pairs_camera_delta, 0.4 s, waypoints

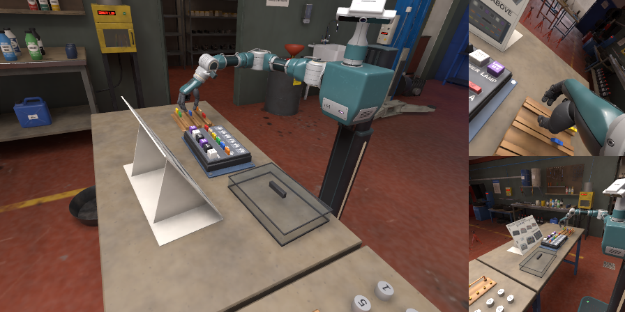R -211 -228 1198, -4 85 52, -89 21 -41, 29, tips 15 25 124, 23 69 125, 6 69 125, -10 40 66, -21 39 58. Base. Camera 545, 5 -85 -53

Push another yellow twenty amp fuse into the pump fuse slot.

position x=-90 y=-51 z=+115 rotation rx=+0.4 ry=+0.1 rz=+0.0 grip=+1 thumb thumb_x=+0 thumb_y=+0 thumb_z=+1 index index_x=+0 index_y=+0 index_z=+0 middle middle_x=+0 middle_y=+0 middle_z=+0 ring ring_x=+0 ring_y=+0 ring_z=+1 little little_x=+0 little_y=+0 little_z=+1 | base forward=+0 left=+0 turn_left=+0.0
